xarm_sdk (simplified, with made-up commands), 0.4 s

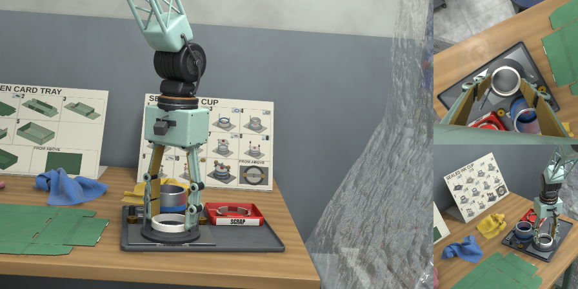R 651 -533 63, -1 0 -100, 52 85 -1, 88. Camera -554 -596 451, 98 -2 -18, -1 -100 7
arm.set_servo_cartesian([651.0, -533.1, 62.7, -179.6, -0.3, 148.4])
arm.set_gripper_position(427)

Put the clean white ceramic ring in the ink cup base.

arm.set_servo_cartesian([650.7, -532.1, 57.3, -179.6, -0.3, 148.4])
arm.set_gripper_position(386)
